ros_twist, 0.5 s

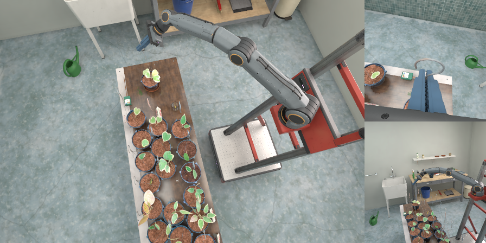R 753 -596 478, 73 1 -68, 3 -100 1, 2. Camera 670 248 1543, -6 -30 -95, -98 22 -1

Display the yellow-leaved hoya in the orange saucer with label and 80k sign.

twist: {linear: {x: 0.000, y: 0.000, z: 0.000}, angular: {x: 0.00, y: 0.00, z: 0.00}}
gripper: {position: 0.034}
